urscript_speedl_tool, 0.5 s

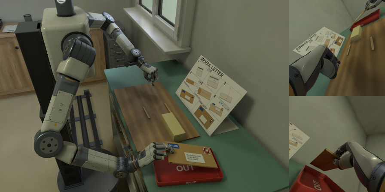R 123 738 595, 98 19 9, 19 -98 4, 1, tips 15 38 123, 23 55 125, 6 54 125, -10 43 56, -22 42 51. L 71 754 1149, 32 90 -28, -68 43 60, 0, tips 22 -44 80, 17 -47 124, 6 -44 75, -10 -41 66, -22 -39 59. Base. Camera 854, 1 60 80, 100 -2 0

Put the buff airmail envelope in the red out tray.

speedl(in_tool([-0.010, -0.002, 0.002, 0.01, -0.01, 0.00]), a=5) # right
rq_move(255) # right
set_thumb([0.000, 0.000, 0.000]) # right
set_index([0.000, 0.000, 0.000]) # right
set_middle([0.000, 0.000, 0.000]) # right
set_ring([0.000, 0.000, 0.000]) # right
set_little([0.000, 0.000, 0.000]) # right
speedl(in_tool([0.000, 0.000, 0.000, 0.00, 0.00, 0.00]), a=5) # left
rq_move(255) # left
set_thumb([0.000, 0.000, 0.000]) # left
set_index([0.000, 0.000, 0.000]) # left
set_middle([0.000, 0.000, 0.000]) # left
set_ring([0.000, 0.000, 0.000]) # left
set_little([0.000, 0.000, 0.000]) # left
set_base([0.000, 0.000, 0.000])
